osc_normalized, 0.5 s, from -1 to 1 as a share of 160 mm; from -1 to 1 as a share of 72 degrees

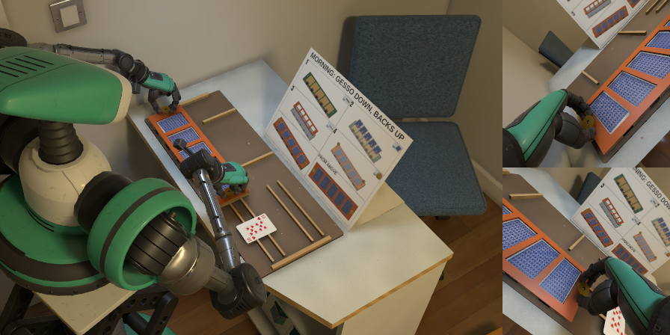R 437 -18 825, 0 0 -100, 99 -17 0, 20, tips 16 29 124, 24 65 126, 6 63 125, -10 43 56, -22 42 51. L 547 345 826, -1 -1 -100, -86 52 0, 20, tips 16 -28 124, 24 -64 125, 6 -63 125, -10 -42 56, -22 -41 51. Base. Camera -326 -750 2099, 51 44 -74, 66 -75 1

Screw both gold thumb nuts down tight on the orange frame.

[0.002, 0.001, 0.000, -0.001, -0.004, -0.002, 0.88, 0.003, -0.031, 0.012, 0.000, 0.000, 0.000, 0.002, 0.010, 0.008, 0.000, 0.000, 0.000, 0.000, 0.000, 0.000, 0.000, 0.000, 0.000, 0.000, 0.000, 0.000, 0.89, -0.007, 0.002, 0.000, 0.000, 0.000, 0.000, 0.000, 0.000, 0.000, 0.000, 0.000, 0.000, -0.002, -0.006, -0.002, 0.000, 0.000, 0.000]
